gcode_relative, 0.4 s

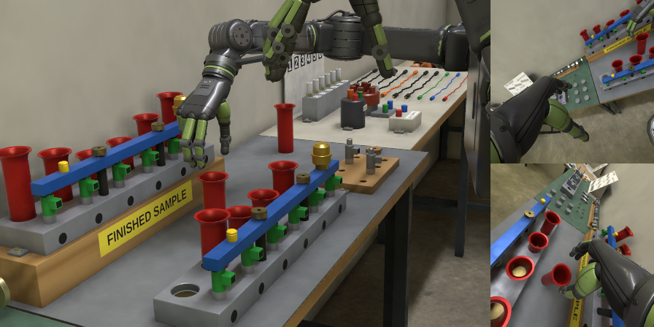R 546 -4 169, -1 0 -100, 33 94 0, 70, tips 15 4 124, 24 89 125, 6 89 125, -10 40 66, -21 39 60. L 282 384 395, 0 0 -100, -100 0 0, 96, tips 15 12 123, 21 -106 124, 4 -106 125, -13 -107 122, -28 -104 102. Base. Camera 197 1100 519, 24 -92 -30, -97 -24 -4

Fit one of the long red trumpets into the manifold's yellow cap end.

T1 G91 G1 X0.2 Y0.2 Z-3.7 A0.0 B0.0 C0.0 S70.1
T2 G91 G1 X-0.2 Y-0.6 Z0.2
